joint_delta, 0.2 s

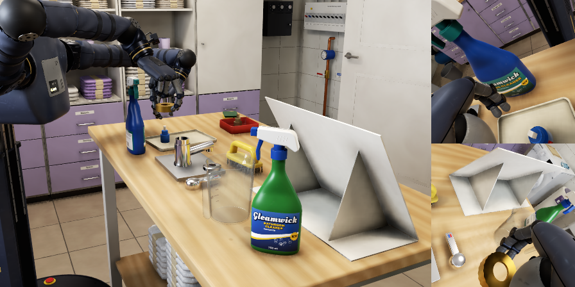R joints 129 45 -116 118 78 -81 93, 518 -202 1122, 0 0 -100, 93 -37 0, 47, tips 15 14 124, 24 76 125, 6 76 125, -10 43 56, -22 42 51. L joints 79 56 -79 100 121 -89 -83, 434 213 997, 0 0 -100, 60 80 0, 44, tips 15 -17 124, 24 -76 126, 6 -76 125, -10 -41 66, -22 -39 59. Torso joints 710. Base. Camera 743 -1386 1382, -7 95 -30, 100 8 0

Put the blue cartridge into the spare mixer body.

R501500501499502499498485t500522496i498487497m500488497r500500500l500500500 L488517488497498499465501t500499500i501500499m500500500r500500500l500500499 T499
